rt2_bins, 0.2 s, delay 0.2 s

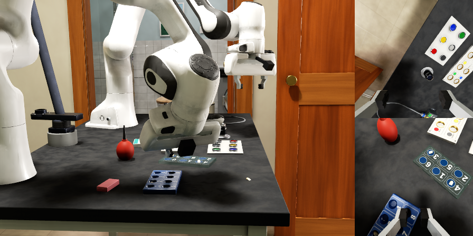R 493 -256 64, -38 46 -80, 77 63 -1, 20. L 625 215 188, 0 -10 -100, -72 -69 7, 80. Camera 797 -1232 334, -29 94 -18, 96 29 -2

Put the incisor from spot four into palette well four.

0 136 154 125 132 129 101 192 128 128 128 128 128 128 0
